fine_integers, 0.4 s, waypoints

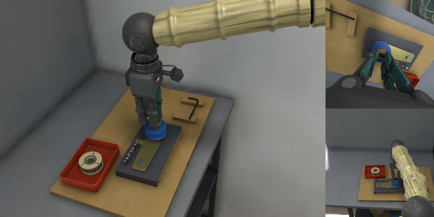R 773 224 113, 0 0 -100, -84 55 0, 19. Camera 142 322 660, 75 -16 -64, -24 -97 -5
77296,22392,11255,-14888,27625,-52,1862

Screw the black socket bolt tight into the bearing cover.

76195,22576,11238,-25339,18480,-32,1865
